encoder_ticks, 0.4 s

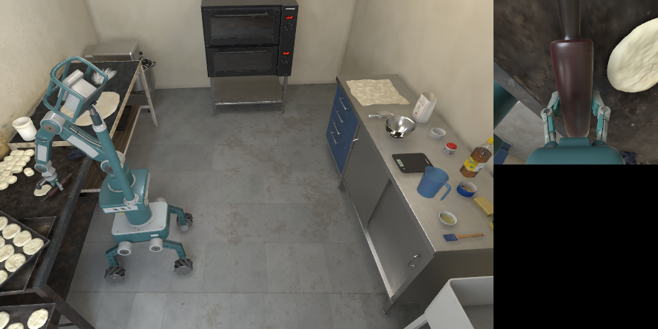R joints 4 29 124 0 27 113, 428 -32 23, 0 0 -100, 89 -46 0, 41. Base. Camera -604 1354 1457, -9 -71 -70, -99 12 0
2099,2382,3455,2046,2351,3334,41,0,0,2048

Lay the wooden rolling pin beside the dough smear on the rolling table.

2142,2307,3414,2047,2467,3190,32,0,0,2048
